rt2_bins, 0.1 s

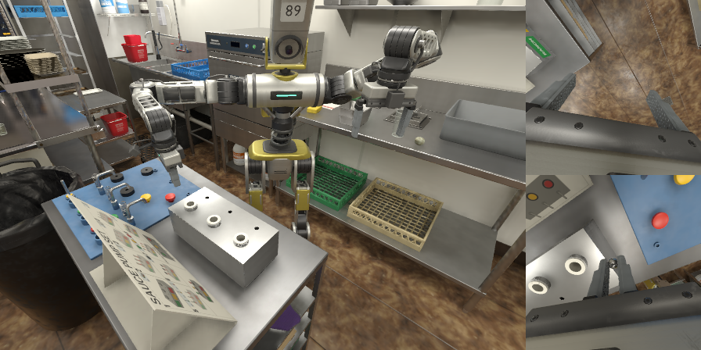R 366 -381 172, -3 4 -100, -86 -51 0, 14. L 452 199 372, 0 0 -100, 0 100 0, 110. Base. Camera 1055 -130 646, -83 4 -55, 5 100 0

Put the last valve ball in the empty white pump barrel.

0 140 138 125 126 127 131 255 128 128 128 128 128 128 0 128 128 128
